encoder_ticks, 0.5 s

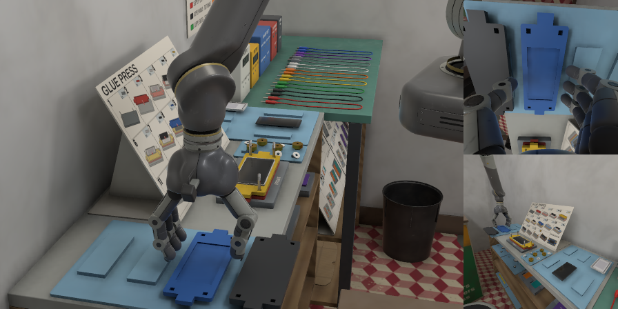R joints -45 45 14 102 -28 40 41, 372 453 56, 0 0 -100, 95 30 0, 84, tips 0 -55 176, 30 52 178, 0 52 178, -30 53 178. Torso joints 853. Base. Camera -162 1225 616, 49 -78 -39, -85 -52 -1
1540,2562,2205,3210,1729,2505,2516,84,0,-55,176,30,52,178,0,52,178,-30,53,178,853,0,0,2048

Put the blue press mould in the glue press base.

1541,2573,2205,3200,1730,2506,2513,83,0,-55,176,30,52,178,0,52,178,-30,53,178,853,0,0,2048
